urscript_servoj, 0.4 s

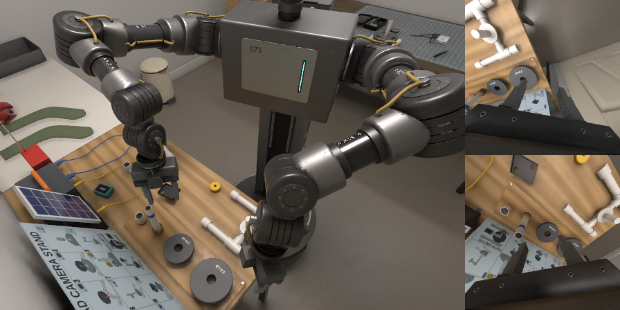R joints 110 28 -114 110 -64 5 137, 527 -178 954, 13 9 -99, -57 82 0, 60. L joints 111 13 -124 83 -54 21 110, 621 128 962, 10 -13 -99, 79 61 0, 60. Torso joints 716. Base. Camera 837 187 1587, -61 -29 -73, -41 91 -2
servoj([1.9122, 0.4845, -1.9960, 1.9201, -1.1088, 0.0789, 2.3861]) # right
rq_move(115) # right
servoj([1.9408, 0.2314, -2.1727, 1.4416, -0.9392, 0.3709, 1.9181]) # left
rq_move(115) # left
set_torso([0.716])
set_base([0.000, 0.000, 0.0000])

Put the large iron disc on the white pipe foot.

servoj([1.7587, 0.3512, -2.0208, 1.6601, -0.9008, 0.0562, 1.8846]) # right
servoj([1.7820, 0.1797, -2.2316, 1.2411, -0.7454, 0.4824, 1.2804]) # left
set_base([0.000, 0.000, 0.0001])
